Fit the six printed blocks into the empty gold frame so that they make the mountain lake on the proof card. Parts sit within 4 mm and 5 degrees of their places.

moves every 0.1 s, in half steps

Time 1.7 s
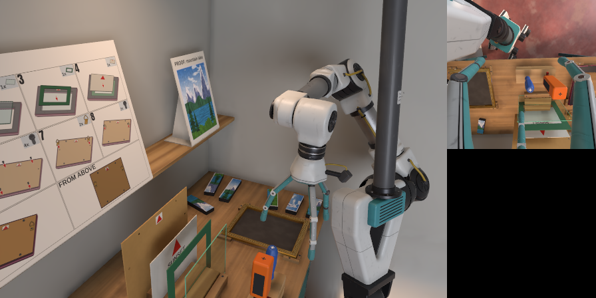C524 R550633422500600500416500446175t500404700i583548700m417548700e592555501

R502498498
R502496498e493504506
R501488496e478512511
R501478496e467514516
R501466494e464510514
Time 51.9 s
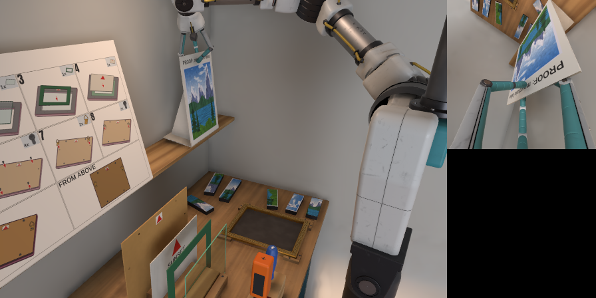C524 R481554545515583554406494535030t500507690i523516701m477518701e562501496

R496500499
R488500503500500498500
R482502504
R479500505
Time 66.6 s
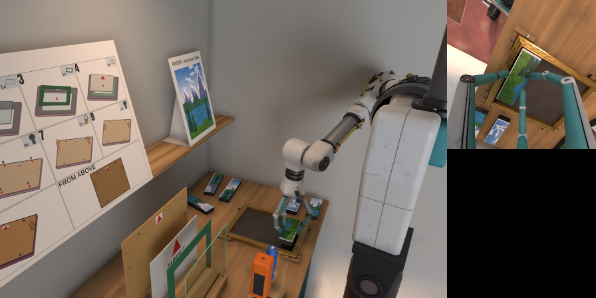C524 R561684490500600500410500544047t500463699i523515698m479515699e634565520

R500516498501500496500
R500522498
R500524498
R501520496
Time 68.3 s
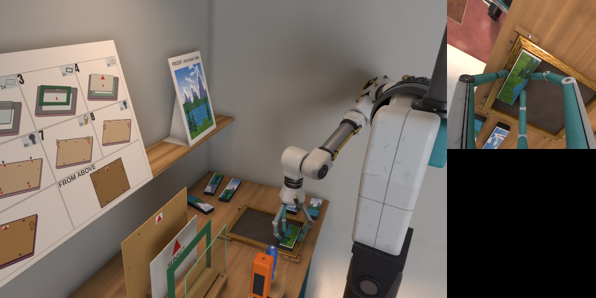C524 R561690489502600500410502544052t500460699i524517699m477517699e631570520

Rt500492500i513506500m487505500
Rt500494500i516506500m482506500
R500498498t500497500i511504501m487504500
Rt500502500i503501501m495501500
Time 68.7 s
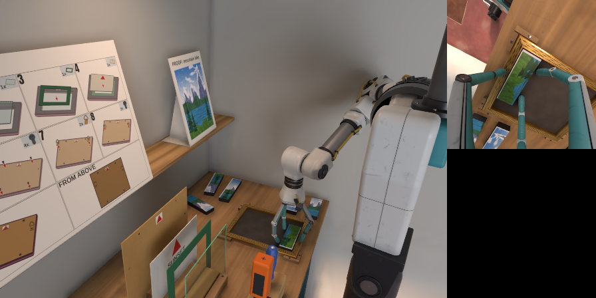C524 R562690489502600500410502544078t500454699i539522699m461523699e631570520

R500486498
R500462498m501499500
R486444520
R465442555500500502500
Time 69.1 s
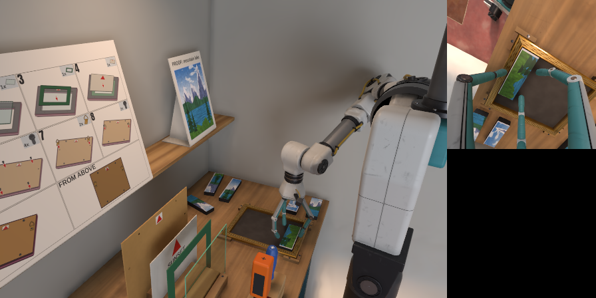C524 R561685490502600500410502544075t500456699i538522700m462522699e633568520

R443456595500498502500
R428474618501496504500
R422488630
R421496632503496503500e450492513
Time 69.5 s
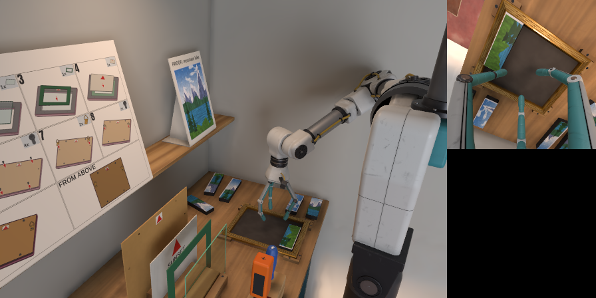C524 R549681509500600500409500542075t500456699i538522700m462522699e630565521

R421500634503496505500e438494514
R419500635503496505500e431496513
R419500635503496505500e431496511
R419500633503496505500
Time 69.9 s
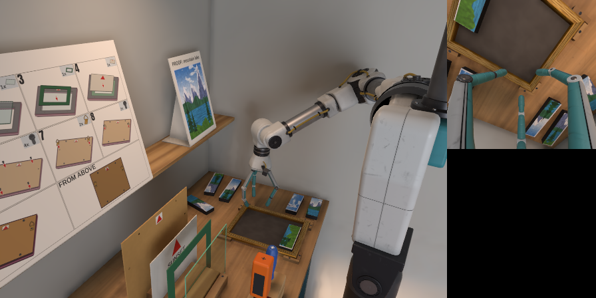C524 R536681532498600501408497540075t500456699i538522700m462522699e619564523

R419498633503496505500
R419500633503496505500
R421500632503496505500
R424500629503496505500
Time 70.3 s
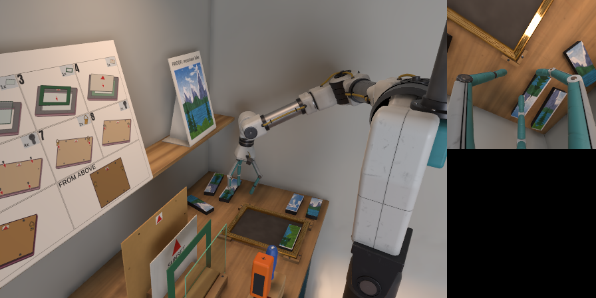C524 R522682555495600501408495538075t500456699i538522700m462522699e604566524

R431498616e394524485
R445498594505498503500e402520483
R462498562505498503500e429516485
R481496533e459516493
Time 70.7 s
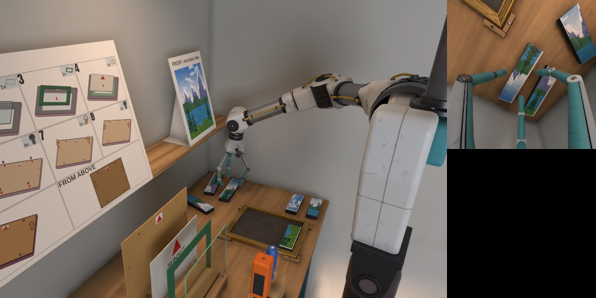C524 R513682570493600502407493536075t500456699i538522700m462522699e588569521

Re485508495
hold
hold
hold
hold
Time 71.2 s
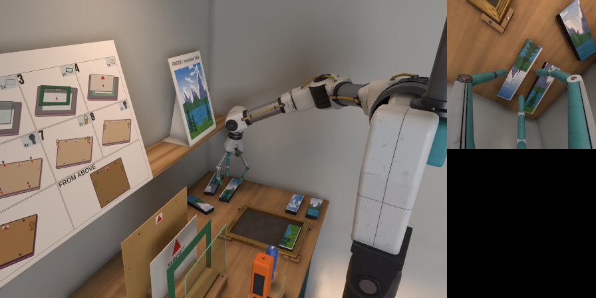C524 R512682571492600503407492536075t500456699i538522700m462522699e587569521

hold
hold
R503496493
hold
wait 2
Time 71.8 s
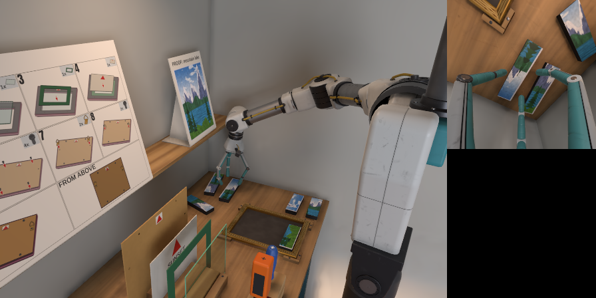C524 R512682571492600503407492536075t500456699i538522700m462522699e588569521

hold
R497520497
R497542497
R497556497500498500500
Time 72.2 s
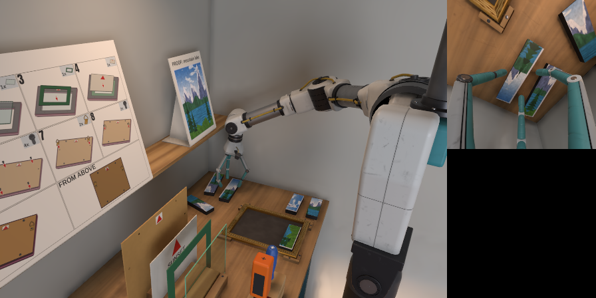C524 R512686571493600503407492536075t500456699i538522700m462522699e586571521

R500552498
R499532496
hold
hold
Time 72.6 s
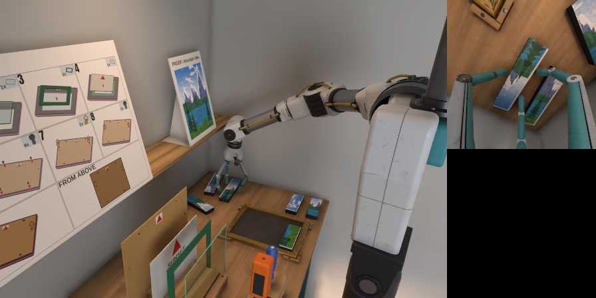C524 R512692571492600503407492535075t500456699i538522700m462522699e583576519

hold
hold
Rt500505500i495497500m505498500
Rt500511500i490494500m510495500
Rt500512500i490494500m510494500
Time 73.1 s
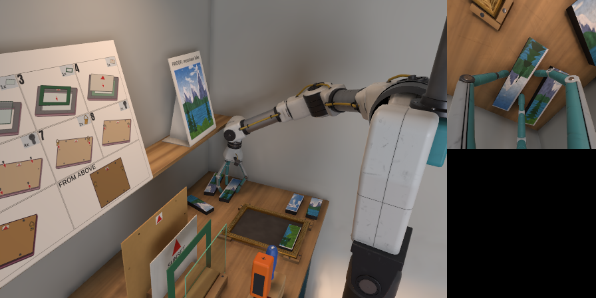C524 R512692571492600503407492535065t500461699i533520700m466520699e583576519

Rt500506500i490494500m510494500
Rt500497500i500499500m510494500
Rm510493500
Rt500506499i496496498m502497499
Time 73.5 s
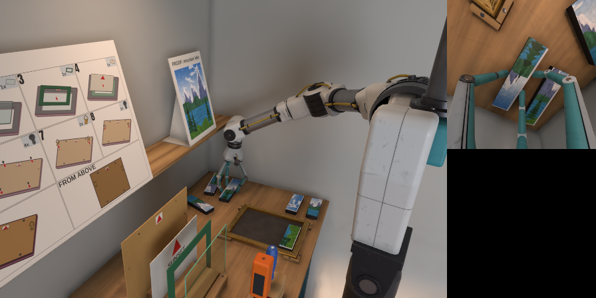C524 R512692571492600503407492535054t500460700i529517700m477515700e583576519

Rt500514498i489493497m502496498
Rt500518497i484491496m506494497
Rt500515497i489490497m508492497
R503482495i494489498m509491497
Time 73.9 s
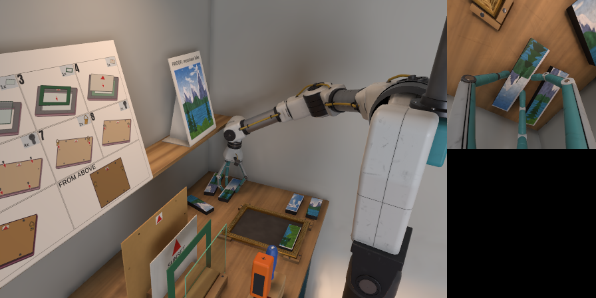C524 R512692571492600503407492535048t500464699i521517698m477516699e583576519

R503456495i497489498m508490497
R508436472500488498500i497489498m507490497
R517428431500466498500i491492497m507492497
R528442387499444496500e582448521
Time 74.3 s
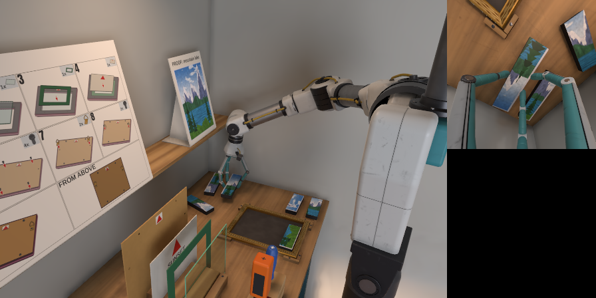C524 R513684565493600502404493526047t500464699i522516698m479516698e589571521

R536464357500428498500
R541482341499420496500
R541494335499416496500t500513498i495490498m506492498
R539496336500416498500
